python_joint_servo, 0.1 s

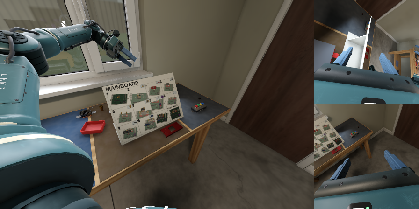R joints 51 110 -30 119 -54 48 -16, 417 -360 330, 72 43 -55, 51 -86 0, 100. L joints -45 127 39 47 -16 85 -34, 558 435 348, 40 -66 -64, -44 -75 49, 80. Torso joints 323. Base. Head 28 34. Camera 107 42 469, 73 39 -56, 47 -88 0
right.servo_j([0.887, 1.916, -0.525, 2.081, -0.942, 0.832, -0.283])
right.gripper.move(0.100)
left.servo_j([-0.778, 2.208, 0.684, 0.814, -0.278, 1.479, -0.587])
left.gripper.move(0.080)
torso.move(0.323)
base.move(0.000, 0.000, 0.000)
head.move(0.489, 0.594)

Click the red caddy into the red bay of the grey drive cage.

left.servo_j([-0.782, 2.210, 0.685, 0.810, -0.276, 1.480, -0.589])
